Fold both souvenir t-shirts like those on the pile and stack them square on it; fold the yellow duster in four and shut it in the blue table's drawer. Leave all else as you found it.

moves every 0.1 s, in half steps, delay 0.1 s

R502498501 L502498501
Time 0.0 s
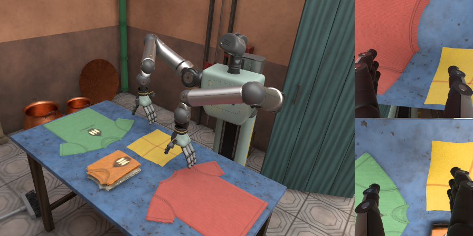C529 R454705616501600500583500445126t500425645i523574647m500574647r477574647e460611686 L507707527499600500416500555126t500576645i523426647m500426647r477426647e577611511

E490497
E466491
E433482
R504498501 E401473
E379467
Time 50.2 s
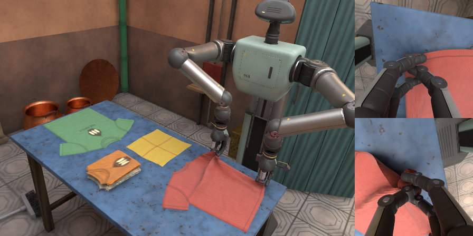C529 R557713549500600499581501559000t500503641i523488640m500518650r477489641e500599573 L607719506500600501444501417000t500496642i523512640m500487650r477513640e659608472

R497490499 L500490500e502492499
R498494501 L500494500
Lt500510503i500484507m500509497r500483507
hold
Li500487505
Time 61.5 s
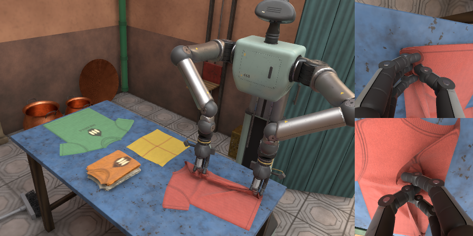C529 R534716513496599490533510594000t500504640i523488640m500518650r477488640e504595569 L595719489494599491445490417000t500509645i523503644m500491648r477503645e656606472

R497506499
hold
L499500503
hold
hold
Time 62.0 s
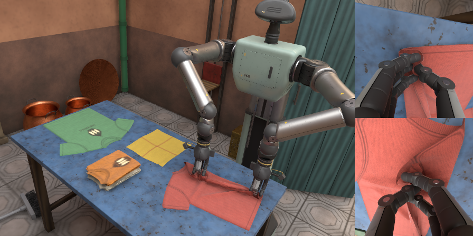C529 R533718512496599490532511594000t500504640i523488640m500518650r477488640e504597569 L595720488494599491445490417000t500509645i523503644m500491648r477503645e656607472

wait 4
R503494508502502499500 L501496504502500499500
R505490511503504498500 L502494503
R509486513503506498500 L503492505503500498500
R511486517503506498500 L503492508505500497500
R512486518506506498500 L504492509505500497500
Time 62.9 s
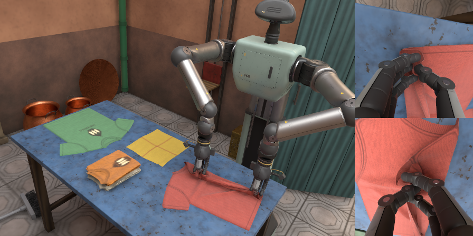C529 R534716514497600492534509593000t500504640i523488640m500518650r477488640e504596569 L595719489495600493445492417000t500509645i523503644m500491648r477503645e656606472

R512484521506508498500 L504492509505500497500
R515484523505508497500 L505492511505500497500
R515486526507508496500 L505494511505500497500
R516486528506510498500 L506494513505500497500
R518488531504512499500 L509494513503500498500
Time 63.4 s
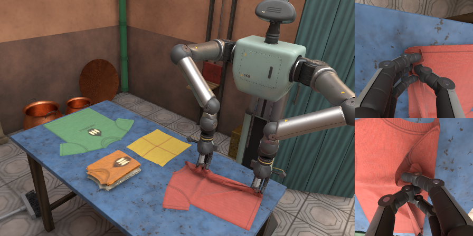C529 R538712519499600497541503591000t500504640i523488640m500518650r477488640e503594570 L597718491498600498444498417000t500509645i523503644m500491648r477503645e656606472

R520490535502514499500 L511494517
R521490536502514499500 L512494518
R524490540502514499500 L510494519
R525492541500516500500 L512496521
R523496542500516500500 L513498520
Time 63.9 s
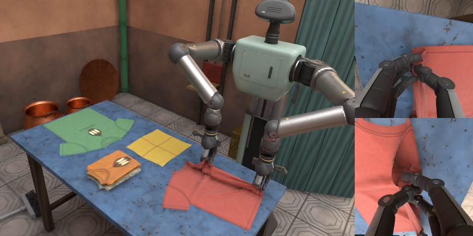C529 R544710528500600500552500585000t500504640i523488640m500518650r477488640e501593573 L599717495499600500444499417000t500509645i523503644m500491649r477503645e658605472

R523500542500514500500 L513500520
R524504540500514500500 L512500521
R524508540500516500500 L512502521
R524512540500516500500 L510504519
R521514539500514500500 L509506518
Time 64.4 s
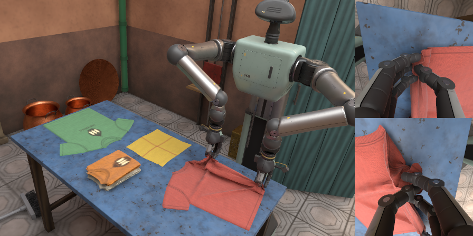C529 R550710539500600499564501577000t500504640i523488640m500518650r477488640e499596574 L603717500499600500444499417000t500509645i523503644m500491649r477503645e659606472

R518514534500514500500 L510506515
R516514532500512500500 L509506513
R516514528500510500500 L506506513
R514514524500508500500 L505506511
R513516523502506499500 L505506508e491500501
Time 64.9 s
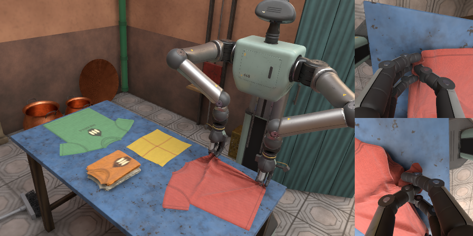C529 R555714547499600499573501568000t500504640i523488640m500518650r477488640e499601574 L605719504499600500444500417000t500509645i523503644m500491649r477503645e659608472

R512516521500506500500 L505504508
R510516519500506500500 L504504509
R508514516500506500500e502508496 L503504508
R507512514500506500500 L503504505
R505510511 L502502503
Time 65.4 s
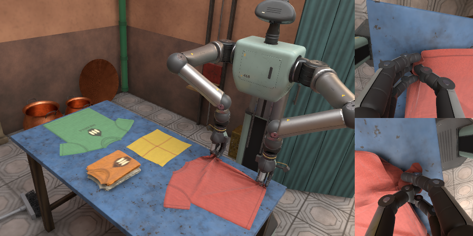C529 R558719552500600500577500564000t500504640i523488640m500518650r477488640e500605573 L606721506499600500444500417000t500509645i523503644m500491649r477503645e659609472

R503506508500502500500 L502502503
hold
hold
hold
hold
R499502503498500501500 L499500503
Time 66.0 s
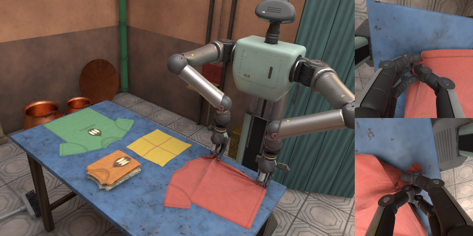C529 R559720553500600500578500562000t500504640i523488640m500518650r477488640e500606573 L607722506499600500444500417000t500509645i523503644m500491649r477503645e659609472

R499506503 L499502503
R501508504497500502500 L499502503497500502500
R499510503 L501504502
R499508503497500502500 L502504503497500502500
R499506503
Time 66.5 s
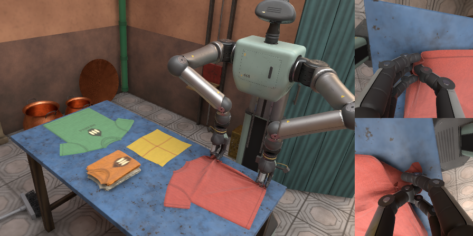C529 R559723554498600498578503562000t500504640i523488640m500518650r477488640e501608572 L607723506498600498444498417000t500509645i523503644m500491649r477503645e659610472

R501504502 L499500503
L499500503
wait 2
R501500504t500510493i500504502m500477491r500503501 L501500504t500492496i500497501m500509496r500497500
R502502506t500492501i500517505m500491495r500517505 L503502505t500505499i500485503m500496498r500485502
R503504505t500477504i500536507m500507497r500536507 L504502507t500519500i500477502m500487498r500471502
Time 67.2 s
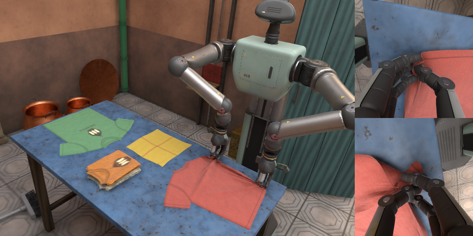C529 R559723554498600497578504562000t500504640i523488640m500518650r477489641e501609572 L607723506498600498444497417000t500509645i523502644m500491648r477503645e659610472

R506502506t500465505i500538505m500513497r500538505 L504500507t500523501i500475502m500480499r500470502
R506502506t500465503i500529502m500516498 L503500505t500520501
Rt500479501i500518500m500509499 L503500505t500512500i500486500m500488500
R503500505501500502500t500491500i500511500r500507500 L504500507t500507499
R504500507t500498500i500508500 L504498507t500505499
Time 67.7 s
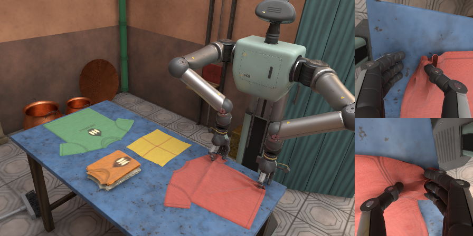C529 R560724554498600497578504562045t500469645i523529647m500531646r477528647e502610572 L608724507498600498444497417041t500530645i523474647m500472647r477471647e659611473

R506500506r500504500 L504498507
R504500507t500501500i500502500 L504498507t500501500
R504500507 L504498509t500499500
R505500508i500502500r500501500 L504498509t500498500
R507500507t500505499i500498500m500498500r500498500 L505498508
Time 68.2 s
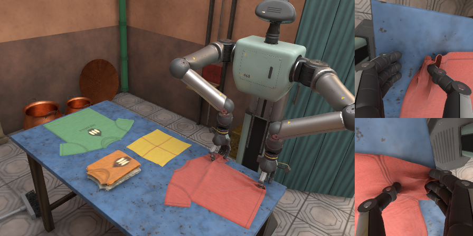C529 R561724555497600498578504562047t500467645i523536646m500531646r477531647e503610571 L609724508498600498444497417047t500534645i523469647m500469647r477469647e660611473

R506500506t500508499i500496500m500497500r500496500 L505498508
R506500506t500508499i500495500m500496500r500496500 L505500508
R507500507t500505499i500496500r500497500 L505500508
R507500507i500497500m500497500r500497500 L507498510
R504500507t500501500i500498500 L507498510
